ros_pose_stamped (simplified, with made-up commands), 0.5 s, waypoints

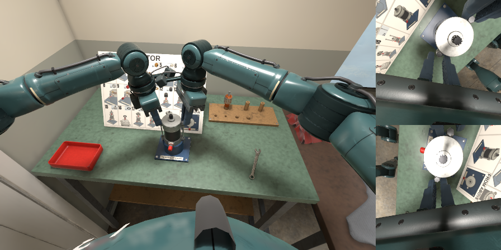R 512 58 1006, -9 13 -99, 89 46 -2, 10. L 504 151 1006, 7 -13 -99, -89 -46 0, 18. Base. Head 6 46. Camera 109 9 1397, 69 7 -72, 11 -99 0
right_pose: {position: {x: 0.5122, y: 0.0584, z: 1.0062}, orientation: {x: -0.519, y: -0.851, z: -0.035, w: 0.072}}
right_gripper: {position: 0.0104}
left_pose: {position: {x: 0.5036, y: 0.1511, z: 1.0055}, orientation: {x: 0.851, y: -0.519, z: 0.066, w: 0.038}}
left_gripper: {position: 0.0175}
base: {forward: 0.0000, left: 0.0000, turn_left: 0.000}
head: {pan: 0.106, tilt: 0.799}

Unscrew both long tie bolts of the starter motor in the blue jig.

right_pose: {position: {x: 0.5029, y: 0.0577, z: 1.0063}, orientation: {x: -0.839, y: -0.539, z: -0.061, w: 0.041}}
right_gripper: {position: 0.0147}
left_pose: {position: {x: 0.5132, y: 0.1514, z: 1.0055}, orientation: {x: 0.536, y: -0.841, z: 0.041, w: 0.065}}
left_gripper: {position: 0.0187}
head: {pan: 0.105, tilt: 0.796}
